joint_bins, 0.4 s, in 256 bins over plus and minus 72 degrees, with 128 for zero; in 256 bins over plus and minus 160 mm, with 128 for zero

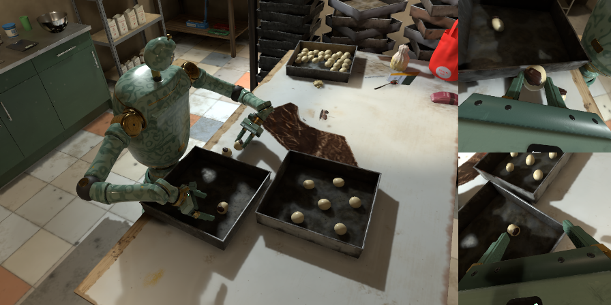R joints 34 77 -21 108 -98 63 -45, 529 -354 191, 51 51 -69, 71 -71 0, 110. L joints 55 38 -44 97 139 -106 146, 449 106 134, -32 -72 -62, -92 40 2, 42. Torso joints 260. Base. Camera 1061 -1047 1211, -39 65 -66, 89 46 -6

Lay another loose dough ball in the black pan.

128 128 128 128 128 128 128 255 131 106 120 133 103 143 146 95 128 128 128 128
